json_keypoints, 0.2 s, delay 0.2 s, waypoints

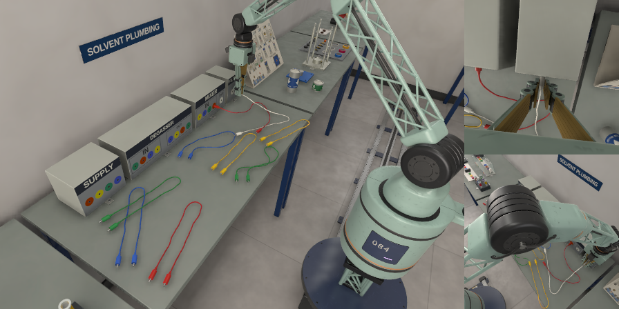R -276 -855 889, 0 0 -100, -100 -1 0, 12. Camera 959 -192 1651, -67 -37 -65, -52 85 5
{"arm": {"points": [-275.3, -854.6, 1009.3, -259.6, -854.7, 889.2, -291.8, -854.9, 889.3]}}

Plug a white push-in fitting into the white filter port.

{"arm": {"points": [-276.1, -857.2, 1009.3, -266.1, -857.4, 889.2, -286.6, -857.6, 889.3]}}
